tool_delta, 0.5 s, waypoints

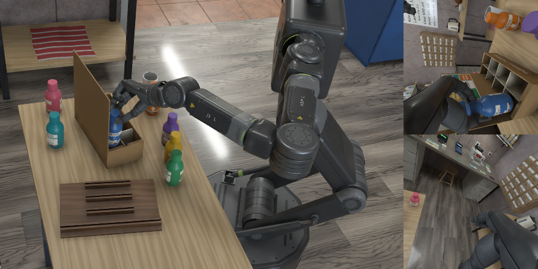R -68 735 1470, 0 100 0, -99 0 14, 96, tips 15 -12 123, 21 106 124, 4 106 125, -13 107 122, -28 104 102. L -87 945 1057, -65 73 -21, 37 7 -93, 22, tips 16 -26 124, 23 -63 125, 6 -62 126, -10 -42 56, -22 -41 51. Base. Camera 1117, 10 68 73, 99 -14 0

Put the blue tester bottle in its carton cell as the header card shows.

R500500500 L517497522494507505486t499485496i499506498m500508497r499499500l500499500 B500500500
